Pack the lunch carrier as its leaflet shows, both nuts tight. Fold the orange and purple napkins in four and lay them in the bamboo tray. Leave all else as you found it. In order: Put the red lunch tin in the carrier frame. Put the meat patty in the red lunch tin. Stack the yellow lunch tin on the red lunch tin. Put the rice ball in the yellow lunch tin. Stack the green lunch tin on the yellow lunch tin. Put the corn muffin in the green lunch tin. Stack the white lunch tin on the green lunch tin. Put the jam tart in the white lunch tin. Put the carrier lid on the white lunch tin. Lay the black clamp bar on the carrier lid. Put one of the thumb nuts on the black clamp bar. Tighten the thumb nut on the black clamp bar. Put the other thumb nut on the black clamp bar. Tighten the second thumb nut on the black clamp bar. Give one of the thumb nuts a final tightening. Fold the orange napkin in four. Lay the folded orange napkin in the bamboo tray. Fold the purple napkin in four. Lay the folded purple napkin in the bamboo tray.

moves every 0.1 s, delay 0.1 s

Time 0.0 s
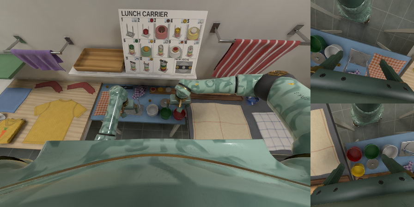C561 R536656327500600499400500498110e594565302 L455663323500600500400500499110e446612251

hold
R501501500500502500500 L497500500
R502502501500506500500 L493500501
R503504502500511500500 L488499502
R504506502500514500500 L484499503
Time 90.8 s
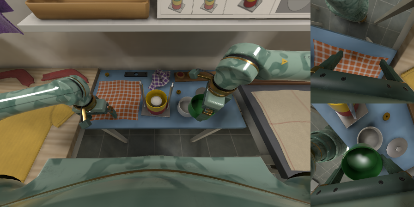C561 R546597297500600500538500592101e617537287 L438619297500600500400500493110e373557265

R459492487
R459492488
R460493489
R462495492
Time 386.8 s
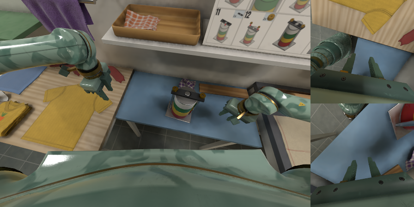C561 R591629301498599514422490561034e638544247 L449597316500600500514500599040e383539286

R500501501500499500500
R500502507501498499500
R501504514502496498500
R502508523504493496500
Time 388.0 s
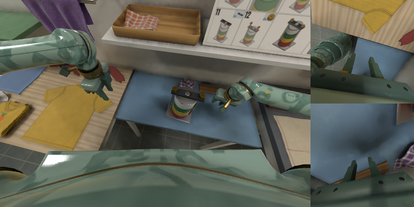C561 R591636326505596526408494539034e632555262 L449597316500600500514500599040e383539286

R498501514502497498500
R499501507
R499500502
hold
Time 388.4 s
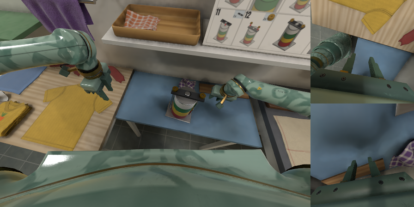C561 R589637334507595530406496534034e629558266 L449597316500600500514500599040e383539286

hold
R498499505501499499500
R496499511
R494499518501499498500
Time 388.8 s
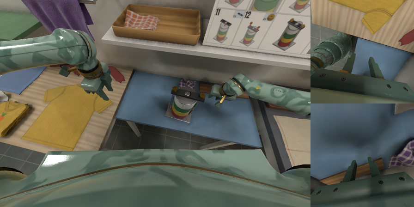C561 R589637336507595531406497533034e629558267 L449597316500600500514500599040e383539286

R493499522502498498500
R492499524502498498500
R492499524503498498500
R491499524503498498500
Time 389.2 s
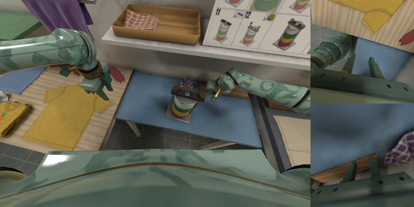C561 R586637345509594533405498531034e624560274 L449597316500600500514500599040e383539286

R491498523502498498500
R491498521
R491499518501499499500
R490499516
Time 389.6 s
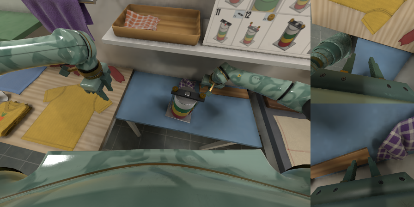C561 R581636356510593535404500528034e618562281 L449597316500600500514500599040e383539286

R490499515
R490498515
R489498515
R490498514
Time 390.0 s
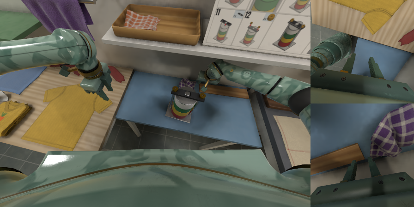C561 R577636363511593536404500528034e613564286 L449597316500600500514500599040e383539286

R490499514
R490499515
R489499514
R491500511
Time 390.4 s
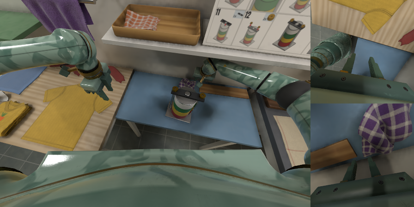C561 R573636369511593536404500528034e606564292 L449597316500600500514500599040e383539286

R493502507
R494503505
R495503504e493497506
R496502503e495495505
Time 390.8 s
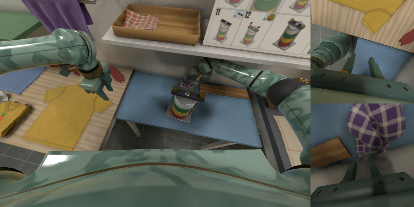C561 R569637373511593536404500528034e601565295 L449597316500600500514500599040e383539286

R497500502e497496504
R498501500
hold
hold
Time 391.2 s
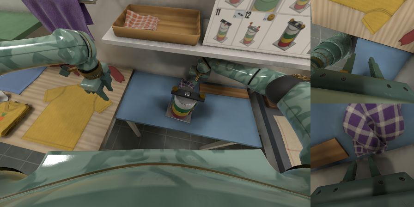C561 R568638374511593536404500528034e600563297 L449597316500600500514500599040e383539286

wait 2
R500501500500500500497
R500503500
R499506499
R499508499
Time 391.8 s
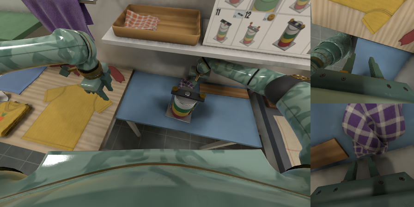C561 R568639374511593536404500528031e599564297 L449597316500600500514500599040e383539286

R500509500
R500509500
R499508500500500501500
R499507499
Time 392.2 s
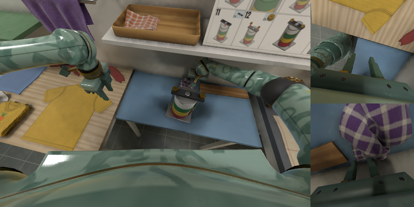C561 R568643374511593536404500528031e598566297 L449597316500600500514500599040e383539286

R500505499
R500504500
R500504500
R500503499
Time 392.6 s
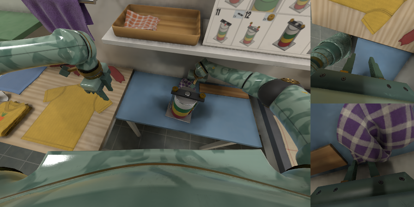C561 R568645374510593536404500528031e597567296 L449597316500600500514500599040e383539286

R500502499
R500502500
hold
hold
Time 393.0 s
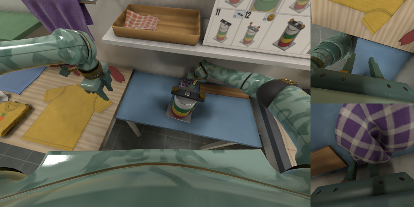C561 R568646374510593536404500528031e596568296 L449597316500600500514500599040e383539286

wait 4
R500501500
hold
hold
R500501499500500500497
hold
R500501500500501500497
hold
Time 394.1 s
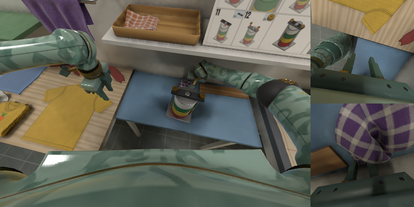C561 R568646374510593536404500528028e596568296 L449597316500600500514500599040e383539286

R500501500499500500497
hold
R500501499500500500497
hold
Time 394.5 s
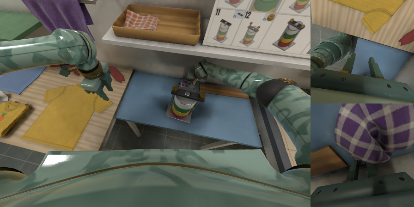C561 R568647374511593535404500528022e596568297 L449597316500600500514500599040e383539286

R500501499500500501497
hold
R500501500500500500497
hold
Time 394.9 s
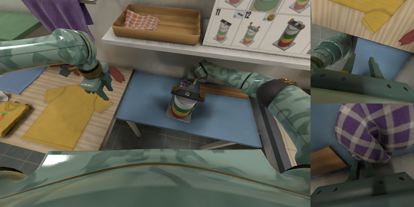C561 R568647374510593536404500528017e596568297 L449597316500600500514500599040e383539286

R499501500500500500497
hold
R500501499500500500497
hold
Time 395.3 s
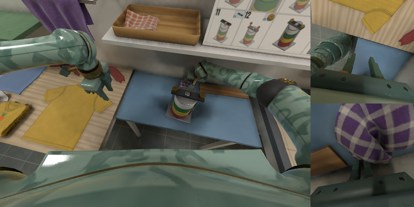C561 R568647374511593536404500528011e596568297 L449597316500600500514500599040e383539286

R500501500500500500497
hold
hold
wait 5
R500499499
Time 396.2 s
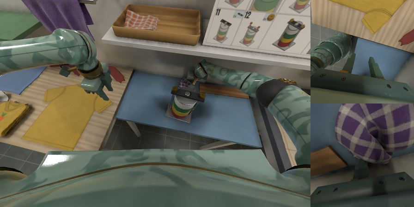C561 R568647374511593536404500528000e596568297 L449597316500600500514500599040e383539286

R501498499
R502495499
R502493499
R502492499
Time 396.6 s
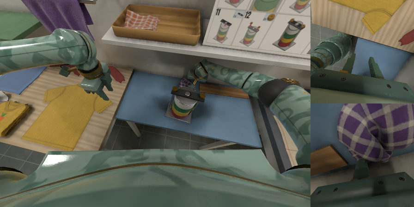C561 R568645374511593536404500528000e597567296 L449597316500600500514500599040e383539286

R502493498
R502494498
R501496499
hold
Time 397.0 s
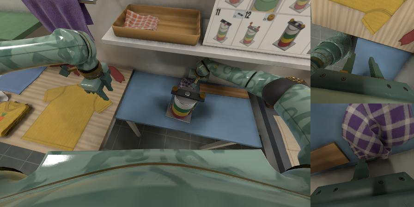C561 R569642373511593536404500528000e599566296 L449597316500600500514500599040e383539286

hold
R500499500
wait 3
R500499500500499500540
R500499499500499500540
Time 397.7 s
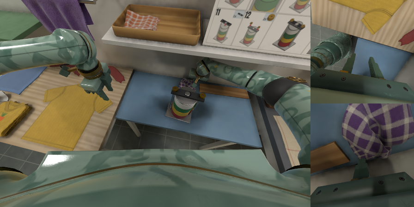C561 R569642373511593536404500528000e599566296 L449597316500600500514500599040e383539286

R501500499500500500531
hold
hold
R500499500
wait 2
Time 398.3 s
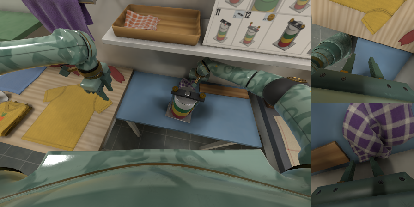C561 R569642373510593536404500528043e599566296 L449597316500600500514500599040e383539286

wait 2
R498499501500499500500
R496499502500498500500
R494499503500497500500
R493500504500496500500
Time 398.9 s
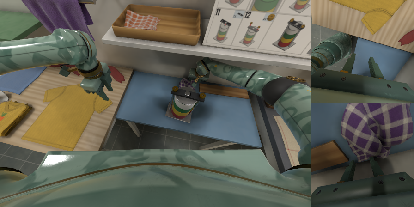C561 R568642374510593536403500526043e598565296 L449597316500600500514500599040e383539286

R493500504500495500500
R494501503500496500500
R495503502
R497506501
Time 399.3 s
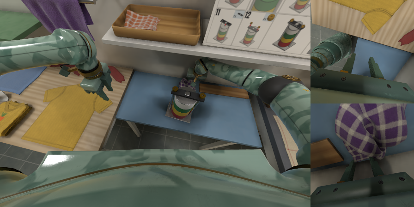C561 R565643376508593536402500520043e596566298 L449597316500600500514500599040e383539286

R499506500
R500504500
R500504500
R500504500
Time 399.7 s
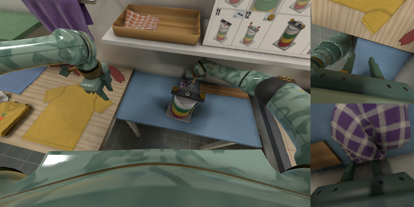C561 R565645376508593536402500520043e594567298 L449597316500600500514500599040e383539286

R500503499
R500503499
R500503499
hold
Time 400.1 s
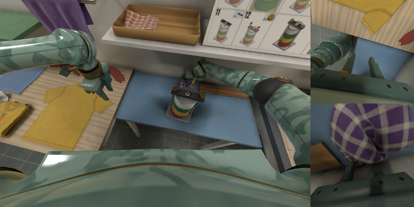C561 R565647376508593536402500520043e594568298 L449597316500600500514500599040e383539286

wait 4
R500502500500500500500
hold
hold
R500502499500500500497
hold
hold
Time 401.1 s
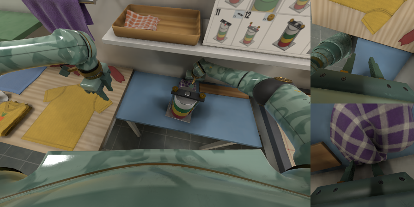C561 R564647376508593537402500520040e594568298 L449597316500600500514500599040e383539286

R501503499500500500497
hold
R500503499500500500497
hold
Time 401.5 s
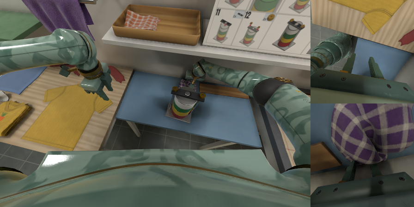C561 R565647376508593537402500520035e594568298 L449597316500600500514500599040e383539286

R501503499499500500497
hold
R500502500500500500497
hold
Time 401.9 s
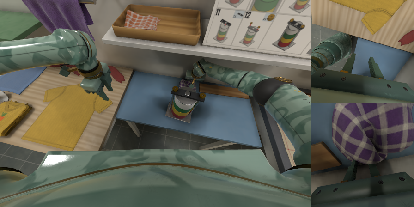C561 R565647376508593537402500520029e594568298 L449597316500600500514500599040e383539286

R501503499500500500497
hold
R501503499499500500497
hold
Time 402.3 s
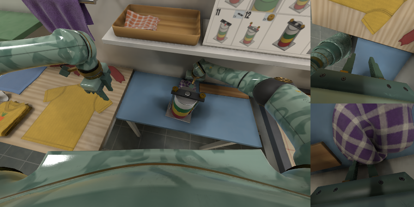C561 R565647376508593537402500520023e594568298 L449597316500600500514500599040e383539286

R500503499500500500497
hold
R501503499500500500497
hold
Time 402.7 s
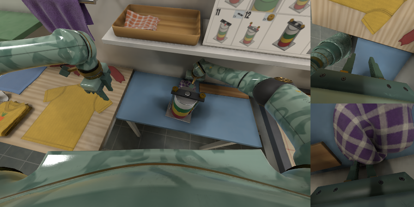C561 R564647376508593537402500520018e594568298 L449597316500600500514500599040e383539286

R501503499499500500497
hold
R500503499500500500497
hold
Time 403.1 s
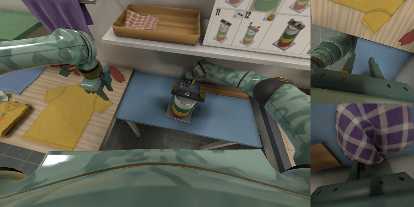C561 R565647376508593537402500519015e594568298 L449597316500600500514500599040e383539286

R501503499500500500497
hold
R501503499499500500497
hold
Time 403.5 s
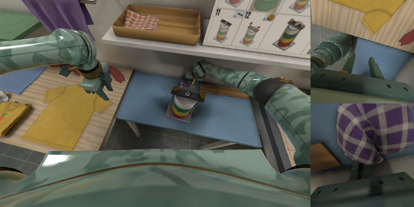C561 R565647376507593537402500519005e594568298 L449597316500600500514500599040e383539286

R500503499500500500497
hold
hold
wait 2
R501503500499500500507
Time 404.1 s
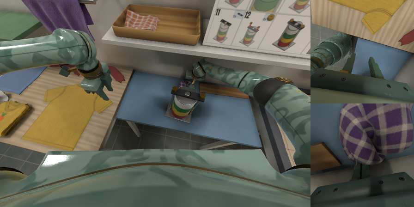C561 R565647376507593537402500519002e594568298 L449597316500600500514500599040e383539286

hold
hold
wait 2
R501501499500500500492
R502498499
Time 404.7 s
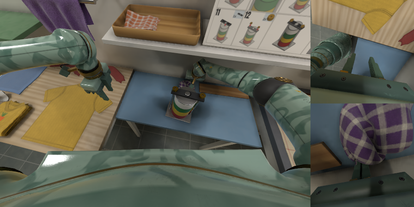C561 R565647376507593537402500519002e594568298 L449597316500600500514500599040e383539286

R503495498
R504492497
R507491495
R510492493500501500500
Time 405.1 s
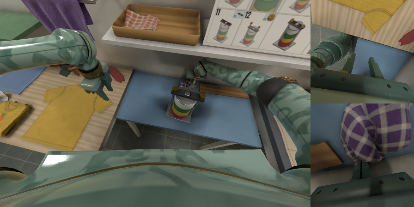C561 R565645375507593537402500519002e596567297 L449597316500600500514500599040e383539286

R514494490500502500500
R516496487500503500500
R517497486500503501500
R518498487500502501500
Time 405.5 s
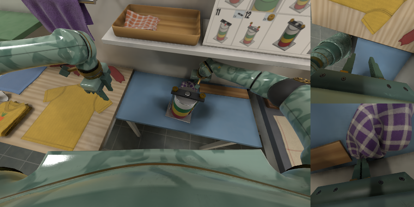C561 R571642371508593537402500522002e603565294 L449597316500600500514500599040e383539286

R518498487500502501500
R517498486500503501500
R517498485500503500500
R517498484500503501500
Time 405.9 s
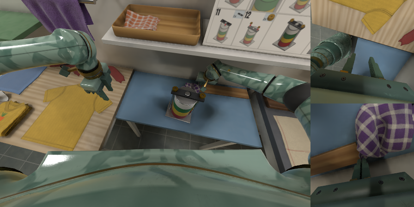C561 R579641365508593536403498526002e611563288 L449597316500600500514500599040e383539286

R518498481500504502500
R519498478499505502500
R518498477498505503500
R517498477498505503500
